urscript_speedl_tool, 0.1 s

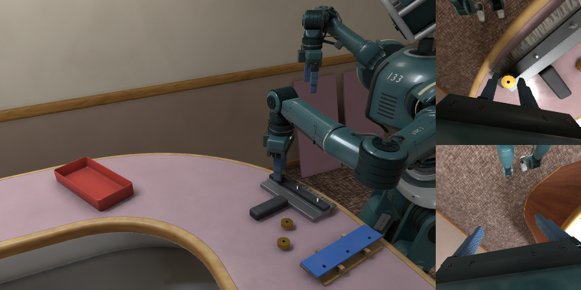R 295 413 1250, 0 100 0, -5 0 -100, 110. L 144 542 893, 0 100 1, -38 0 -93, 40. Base. Camera 590, -2 45 89, 100 5 0

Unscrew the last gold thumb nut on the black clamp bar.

speedl(in_tool([0.000, 0.000, 0.000, 0.00, 0.00, 0.00]), a=5) # right
rq_move(0) # right
speedl(in_tool([0.000, 0.000, 0.000, 0.00, -0.01, 0.04]), a=5) # left
rq_move(199) # left
set_base([0.000, 0.000, 0.00])
